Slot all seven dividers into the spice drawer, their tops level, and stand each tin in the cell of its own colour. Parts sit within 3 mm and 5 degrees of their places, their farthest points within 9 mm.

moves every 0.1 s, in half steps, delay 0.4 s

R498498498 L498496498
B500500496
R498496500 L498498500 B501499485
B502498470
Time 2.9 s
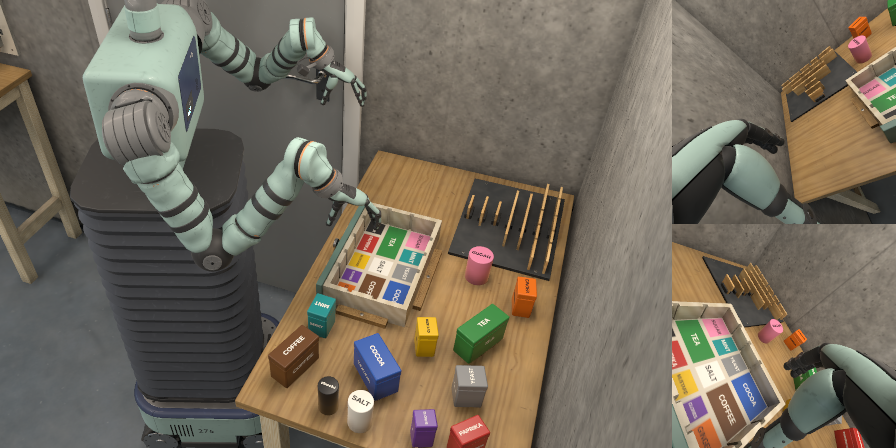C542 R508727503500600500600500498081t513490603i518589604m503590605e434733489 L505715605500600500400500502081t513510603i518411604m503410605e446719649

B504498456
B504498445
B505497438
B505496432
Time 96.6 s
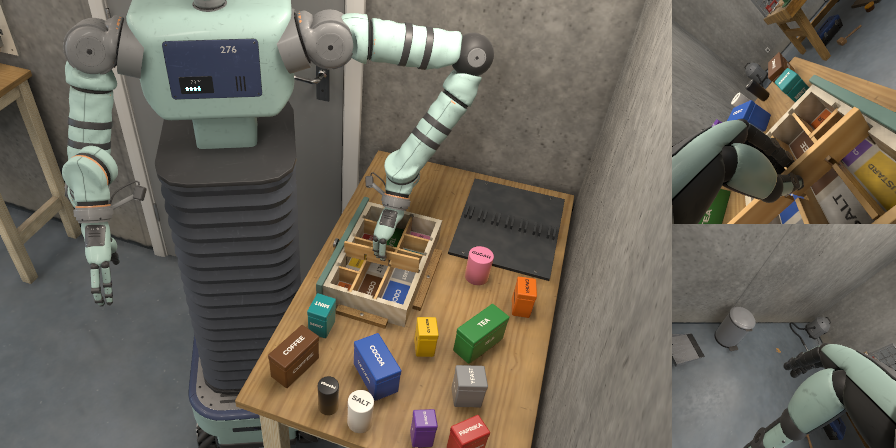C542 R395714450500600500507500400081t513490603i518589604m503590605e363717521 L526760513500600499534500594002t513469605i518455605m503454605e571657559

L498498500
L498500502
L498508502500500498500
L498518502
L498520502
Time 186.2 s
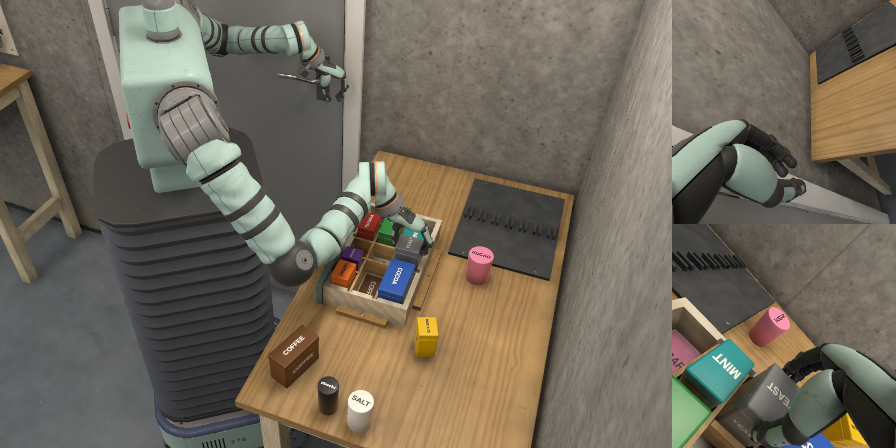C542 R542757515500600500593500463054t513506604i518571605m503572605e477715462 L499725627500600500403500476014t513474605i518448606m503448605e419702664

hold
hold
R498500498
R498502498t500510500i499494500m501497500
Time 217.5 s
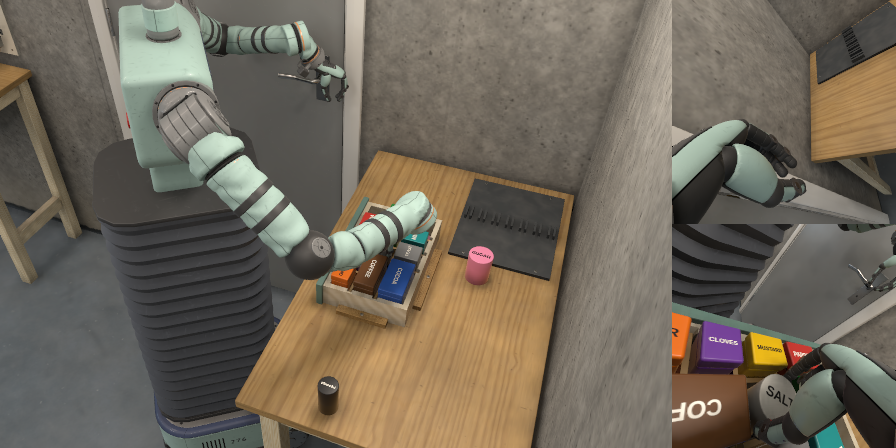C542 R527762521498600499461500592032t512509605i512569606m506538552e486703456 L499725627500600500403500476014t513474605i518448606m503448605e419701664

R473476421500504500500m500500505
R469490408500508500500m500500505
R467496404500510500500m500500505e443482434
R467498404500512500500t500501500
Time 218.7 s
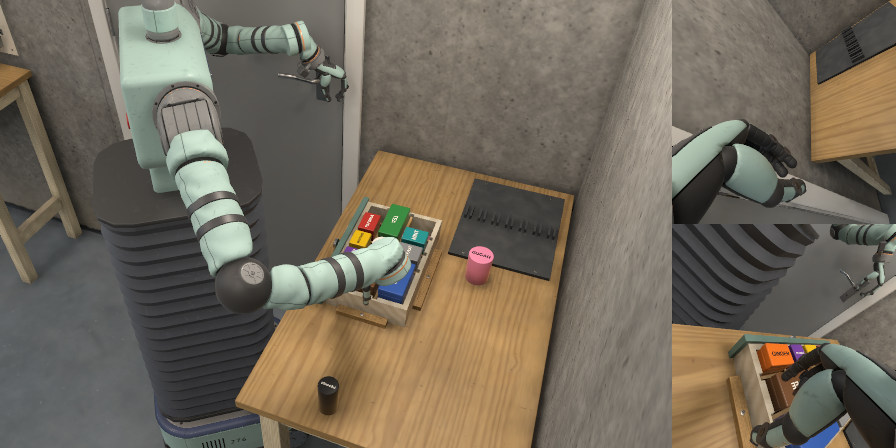C542 R512751475499600500478500598038t512505605i513574606m506537562e460687423 L499725627500600500403500476014t513474605i518448606m503448605e419702664

R467496406498514498500
R467498406500514498500
R467502408500510500500
R468508414498508500500
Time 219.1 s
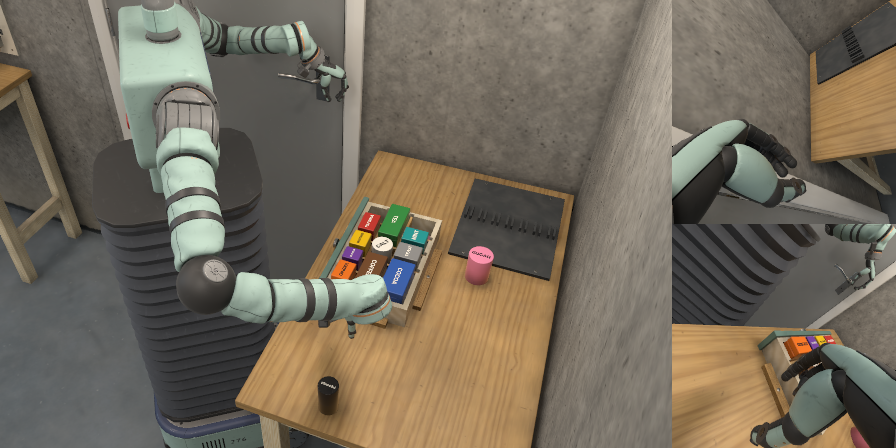C542 R505752457499600501487499599038t512505605i513574606m506537562e448679416 L499725627500600500403500476014t513474605i518448606m503448605e419702664

R478516437
R486520462
R491514483
hold
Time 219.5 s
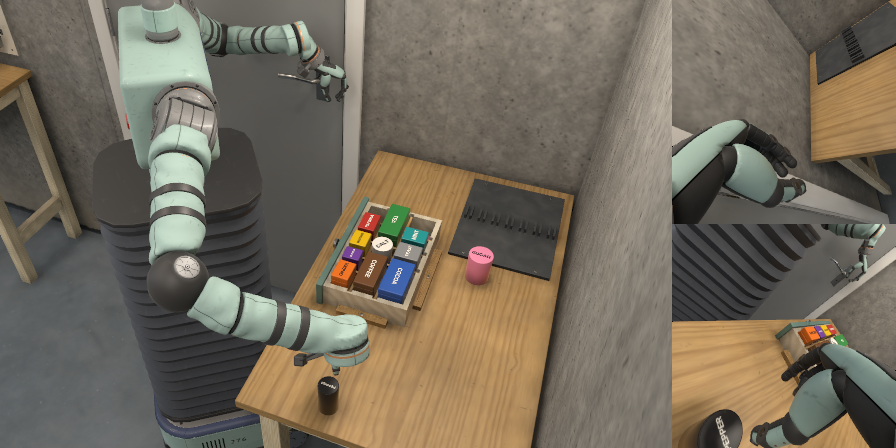C542 R497752433501600501498499600038t512505605i513574606m506537562e438674413 L499725627500600500403500476014t513474605i518448606m503448605e419702664

hold
hold
hold
hold
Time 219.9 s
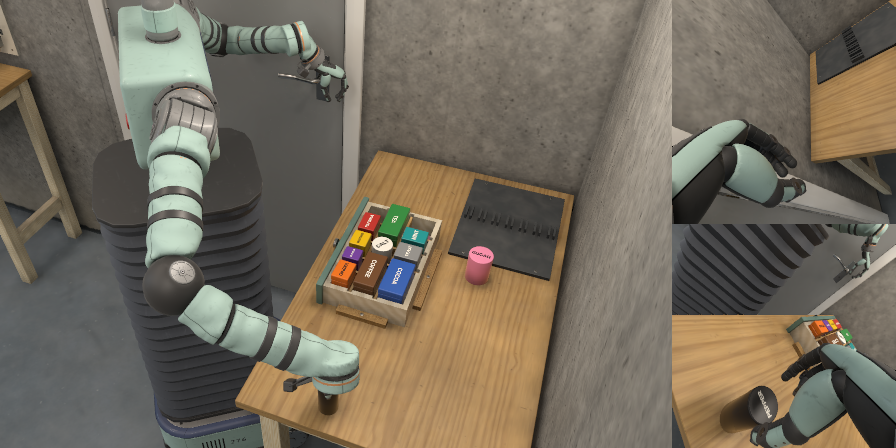C542 R494756425500600500499500600038t512505605i513574606m506537562e436676414 L499725627500600500403500476014t513474605i518448606m503448605e419702664

R500496502
hold
hold
R498496502
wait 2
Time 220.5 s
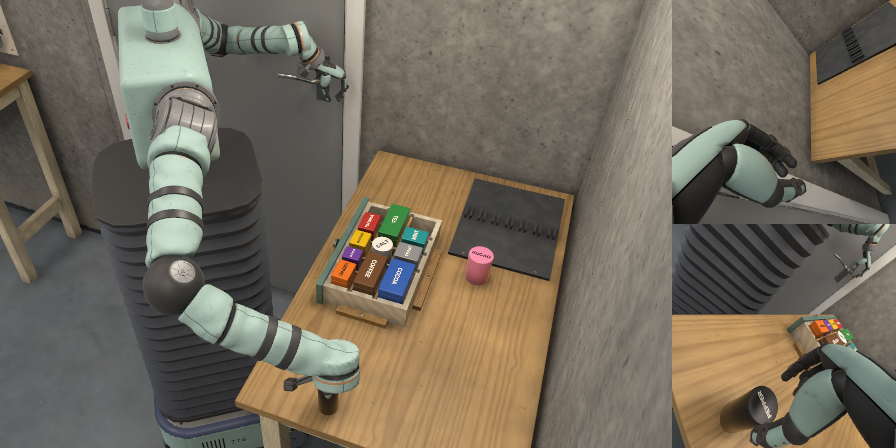C542 R494756425500600500499500600038t512505605i513574606m506537562e436676414 L499725627500600500403500476014t513474605i518448606m503448605e419702664

R500512502
R500528502t501502500i500499500
R498532502t501504500i500497500
R498528502t500504500
R498516502t500504500i500497500
R498502500500500500500t499500500i500500499
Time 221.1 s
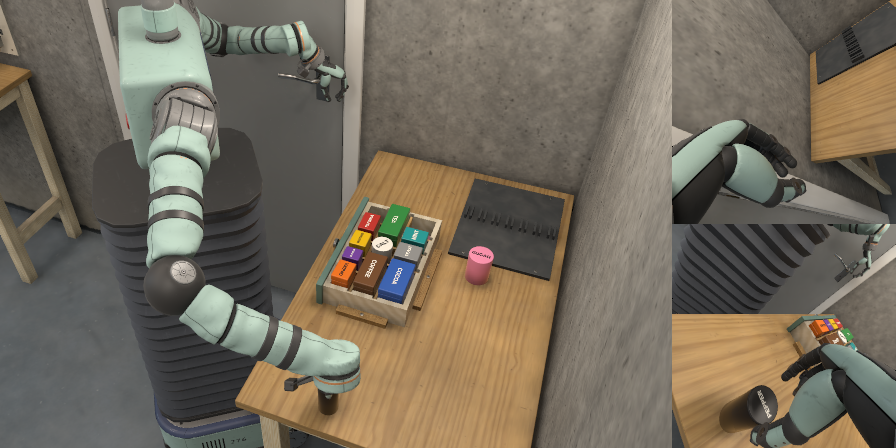C542 R495757425500600500499500600038t512505605i513574606m506537562e437678414 L499725627500600500403500476014t513474605i518448606m503448605e419702664

Rt500504500i500496500m500500499
Rt500501500i500499500m499500500
Rt500504500i500495500
Rt500504500i500495500m500500501
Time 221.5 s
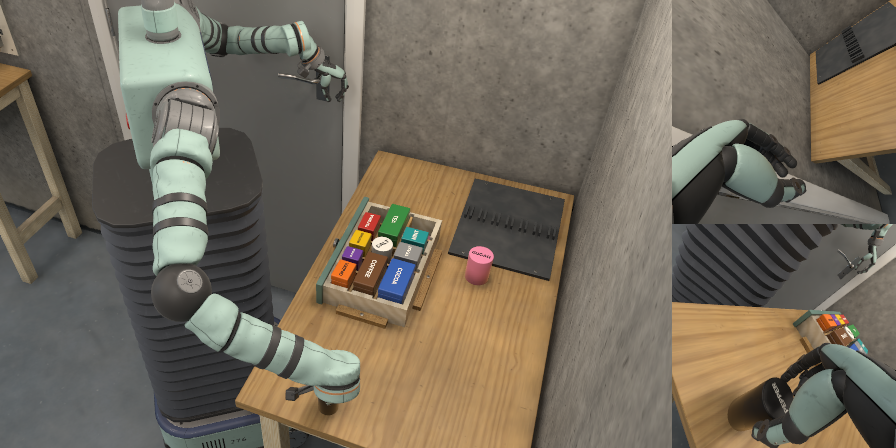C542 R495764425500600500499500600033t513508605i513571606m506537562e438683416 L499725627500600500403500476014t513474605i518448606m503448605e419702664

Rt500504500
Rt500504500i500495500
Rt500504500i500499500
Ri500496499m500500499
Rt501509499i501491499m500500497
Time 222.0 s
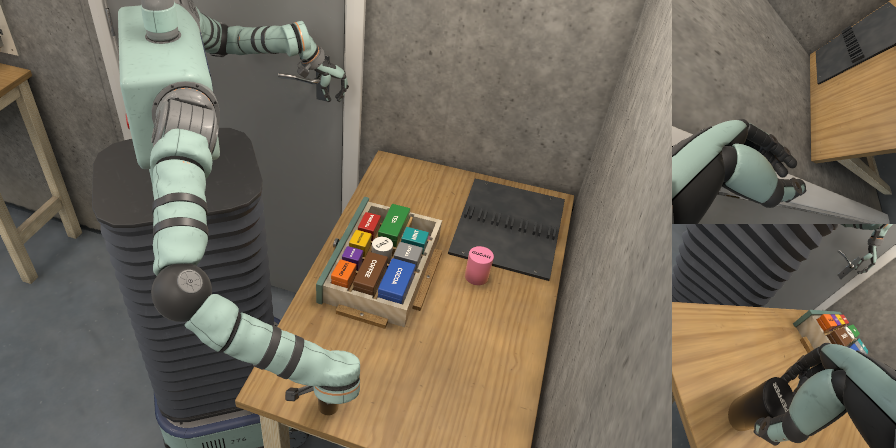C542 R495764425500600500499500600027t513512605i513566605m505537562e438683416 L499725627500600500403500476014t513474605i518448606m503448605e419702664

Rt501513497i501486497
Rm500500497
Rt501514497i502485497m500500497
hold
Rm500500497
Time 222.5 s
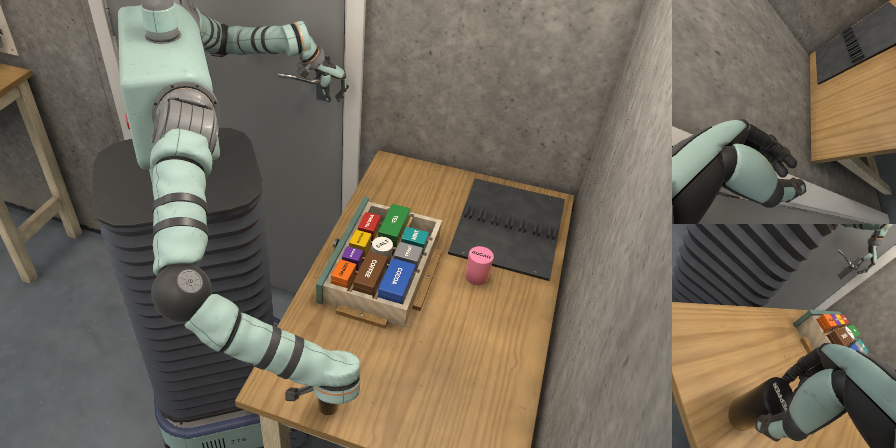C542 R495764425500600500499500600024t513514605i513564605m505537562e438683416 L499725627500600500403500476014t513474605i518448606m503448605e419702664

R498492502
R498474502
R500450500m500500498
R498428500
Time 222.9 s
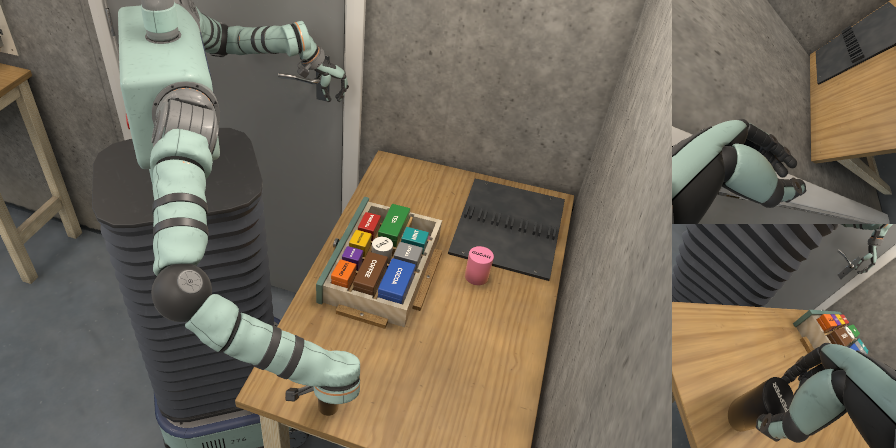C542 R495764425500600500499500600023t513515604i513563605m505537558e438683416 L499725627500600500403500476014t513474605i518448606m503448605e419702664

R499414506
R504418528m500500498
R510430553
R517454580e518466497
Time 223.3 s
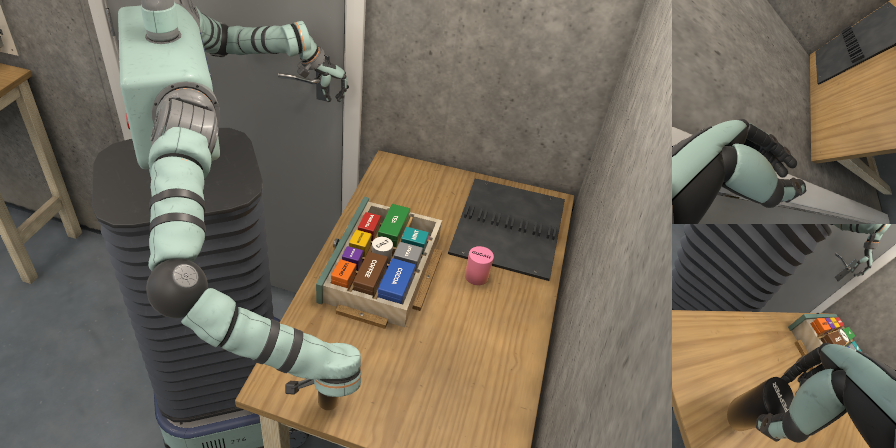C542 R495756425500600500499500600023t513515604i514563605m505537555e437679414 L499725627500600500403500476014t513474605i518448606m503448605e419702664

R521480598500496500500e531486501
R525492605502492500500e537504504
R525496607502490500500
R523496608502490500500
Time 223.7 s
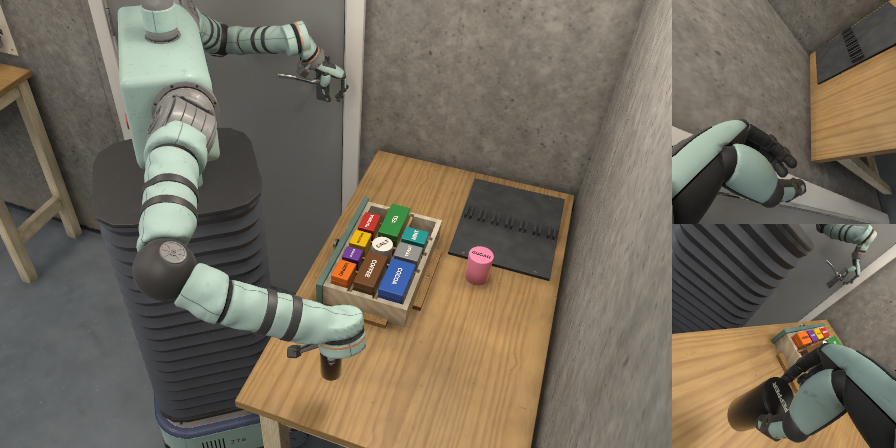C542 R496742431500600499499501600023t513515604i514563605m505537553e435666412 L499725627500600500403500476014t513474605i518448606m503448605e419702664

R523496608502488500500
R525496609502488500500
R525496609502488500500
R523498610502488498500
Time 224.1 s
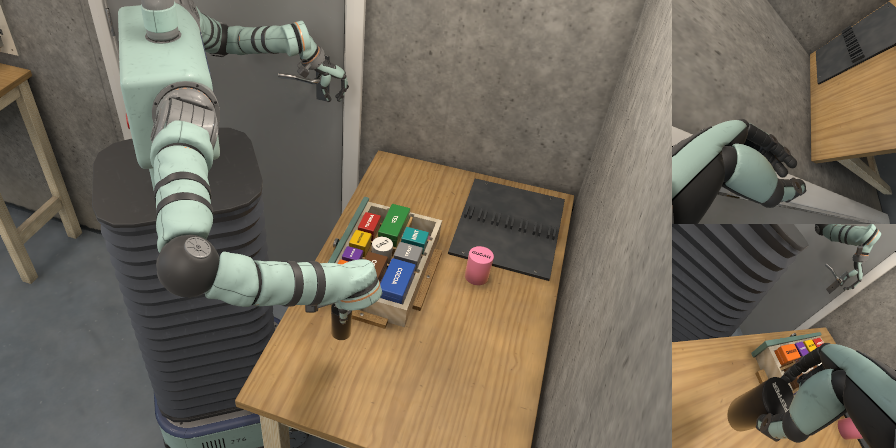C542 R502740457500600499492501600023t513515604i514563605m505537553e443665413 L499725627500600500403500476014t513474605i518448606m503448605e419702664

R523498608500488498500
R525496607500488500500
R523494608502488500500
R523496608502488498500
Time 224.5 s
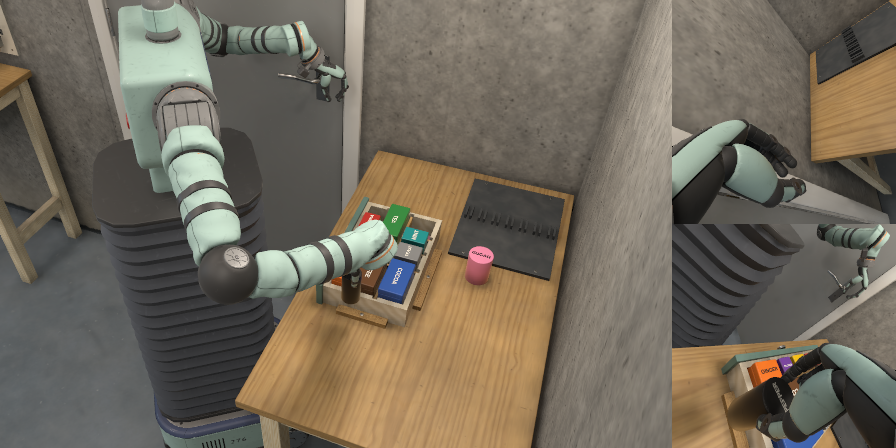C542 R508740480499600500483500599023t513515604i514563605m505537553e456674417 L499725627500600500403500476014t513474605i518448606m503448605e419702664

R523496608502486498500
R523496606502488500500
R523496606502490500500
R521496606500490498500
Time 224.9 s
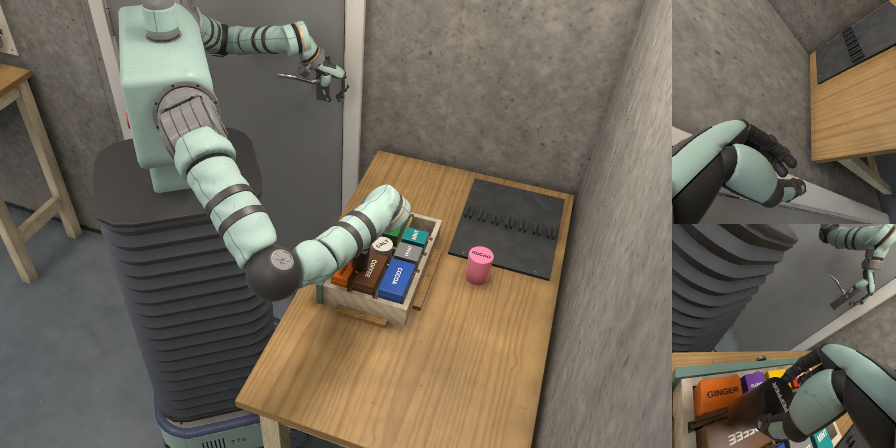C542 R513740501499600499475500597023t513515604i514563605m505537553e472686428 L499725627500600500403500476014t513474605i518448606m503448605e419702664

R520496604500490498500
R522498604502494498500
R522498600502496500500
R517496580
